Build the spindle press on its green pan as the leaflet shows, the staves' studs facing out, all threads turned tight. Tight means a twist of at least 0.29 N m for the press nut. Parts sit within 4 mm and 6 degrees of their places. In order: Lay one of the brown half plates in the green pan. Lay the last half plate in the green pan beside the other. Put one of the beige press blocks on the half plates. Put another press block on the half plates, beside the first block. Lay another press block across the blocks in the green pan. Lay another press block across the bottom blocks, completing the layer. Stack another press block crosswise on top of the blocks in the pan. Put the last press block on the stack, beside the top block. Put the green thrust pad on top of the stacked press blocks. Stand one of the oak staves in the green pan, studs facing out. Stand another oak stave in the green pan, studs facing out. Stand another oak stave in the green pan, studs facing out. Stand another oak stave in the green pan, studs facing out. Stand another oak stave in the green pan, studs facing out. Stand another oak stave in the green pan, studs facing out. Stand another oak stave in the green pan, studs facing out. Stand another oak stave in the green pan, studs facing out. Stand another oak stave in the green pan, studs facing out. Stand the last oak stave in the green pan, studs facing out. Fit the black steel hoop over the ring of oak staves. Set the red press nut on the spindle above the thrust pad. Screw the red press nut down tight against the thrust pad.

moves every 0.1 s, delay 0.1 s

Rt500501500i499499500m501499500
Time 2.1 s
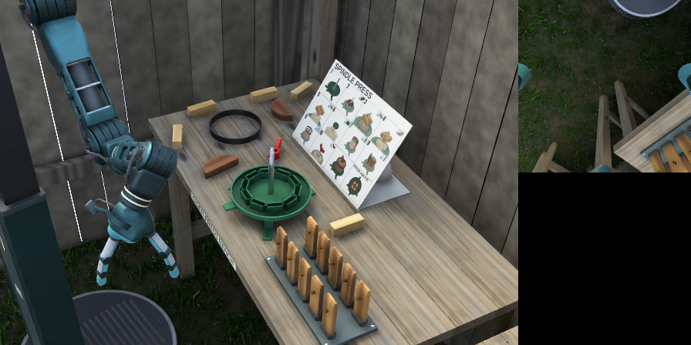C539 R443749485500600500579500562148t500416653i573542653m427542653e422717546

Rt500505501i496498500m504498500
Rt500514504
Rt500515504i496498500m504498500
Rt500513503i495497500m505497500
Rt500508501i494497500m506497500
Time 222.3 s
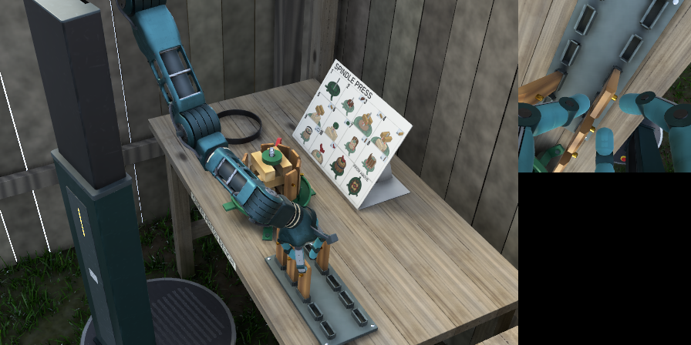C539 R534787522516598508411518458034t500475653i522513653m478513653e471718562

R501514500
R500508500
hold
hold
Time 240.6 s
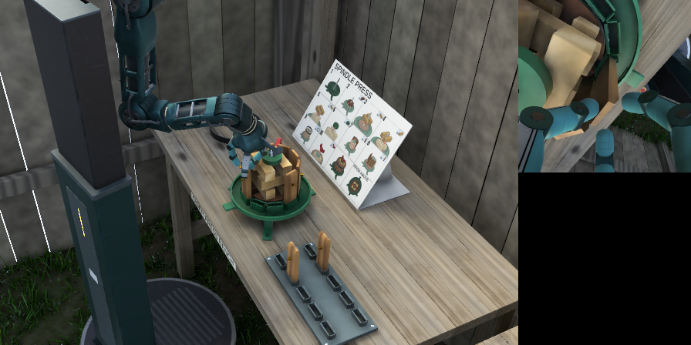C539 R498780605490599512411496455031t500483653i524514653m476514653e428738612

R503491490480463493500
R506494482476458493500
R508495475474457493500
R510497468473457495500
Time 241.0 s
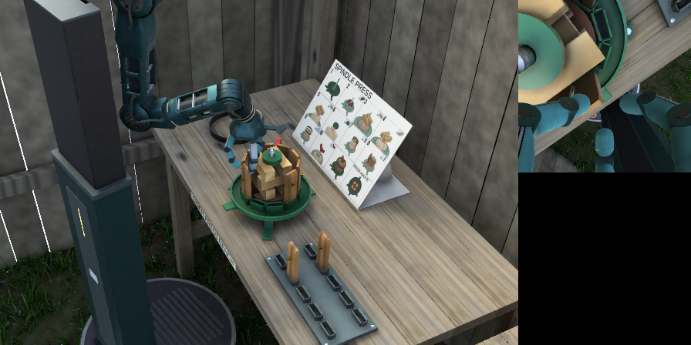C539 R500775600500598482441486420035t500475653i522513652m478513652e429738610

R512499465473457497500
R513502464474457500500
R514505465476458503500
R516508465478459506500
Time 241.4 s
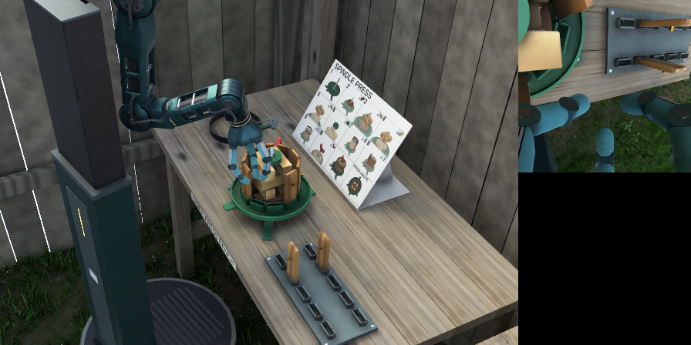C539 R505775584527585454496453412035t500475653i522513652m478513652e428738610

R517508465479459508500
R518508465482460510500
R519507464484460512500
R520506463487461514500
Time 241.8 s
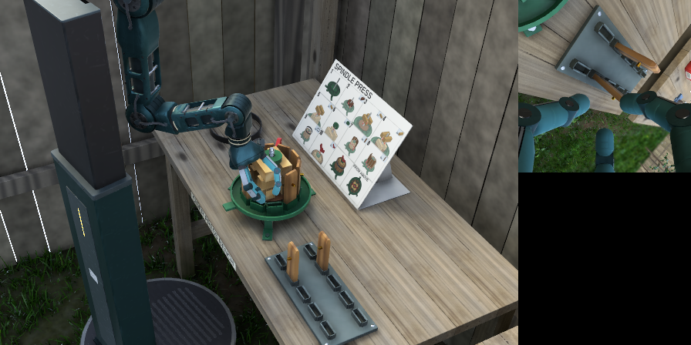C539 R513778569547574452548433443035t500475653i522513652m478513652e434739610

R520506462490461517500
R521505462495461521500
R521504463499462523500
R519504466503466523500
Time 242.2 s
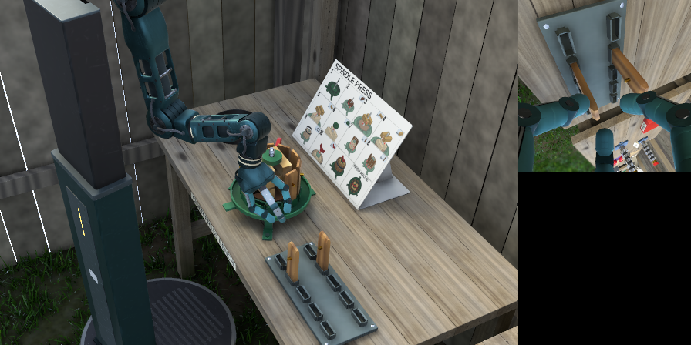C539 R521781553551581471583445491035t500475653i522513652m478513652e450738601

R517505471505471522500
R513504477506476519500
R510503483507481516500
R507503488507485513500
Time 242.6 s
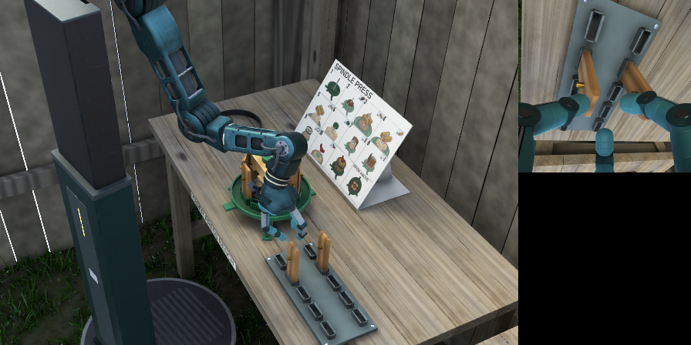C539 R528783541531595496592472528035t500475653i522513652m478513652e472729585

R504502492505489509500
R502501496503494505500
hold
hold
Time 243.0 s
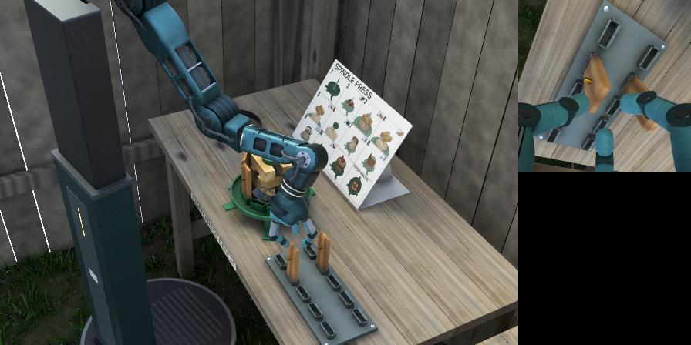C539 R530784537516598508589482542035t500475653i522513652m478513652e482720578

hold
hold
hold
R500509500
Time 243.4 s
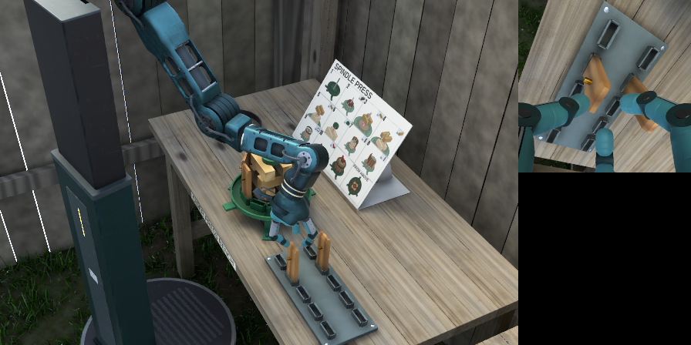C539 R530784537516598508589482542035t500475653i522513652m478513652e482720578

R500517500
R500518501500500501500
R500514500
R500508500499500500500
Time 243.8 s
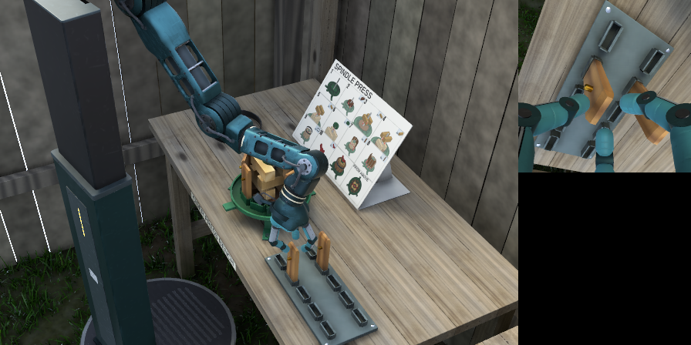C539 R530789537516598508589483542035t500475653i522513652m478513652e483719577

hold
hold
hold
Rt500504502i496498501m504498501
